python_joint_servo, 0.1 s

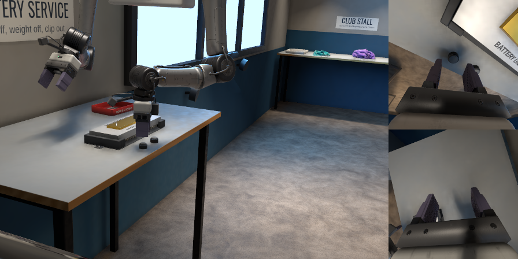R joints -3 10 -26 118 -18 -81 -141, 437 -160 193, 63 -14 -77, -22 -97 0, 70. L joints 5 13 -32 96 14 -94 139, 379 132 59, 0 0 -100, -96 -28 0, 46. Torso joints 609. Base. Camera 1587 646 442, -93 -26 -27, -29 96 5
right.servo_j([-0.044, 0.171, -0.446, 2.065, -0.308, -1.406, -2.455])
right.gripper.move(0.070)
left.servo_j([0.088, 0.225, -0.557, 1.680, 0.238, -1.633, 2.427])
left.gripper.move(0.046)
torso.move(0.609)
base.move(0.000, 0.000, 0.000)

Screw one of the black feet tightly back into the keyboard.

right.servo_j([-0.045, 0.171, -0.447, 2.065, -0.309, -1.406, -2.454])
left.servo_j([0.085, 0.220, -0.558, 1.644, 0.233, -1.598, 2.419])
left.gripper.move(0.042)
